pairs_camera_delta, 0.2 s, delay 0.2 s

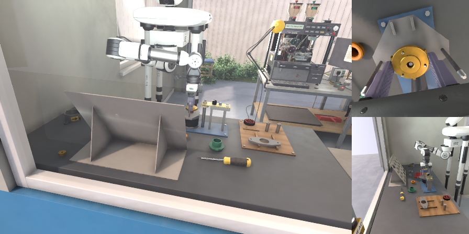R 77 -53 1062, -4 90 42, 21 -41 89, 57. Base. Camera 517, 4 -90 -43

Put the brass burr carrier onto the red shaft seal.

position x=-1 y=+9 z=+4 grip=-18 | base forward=+0 left=+0 turn_left=+0.0
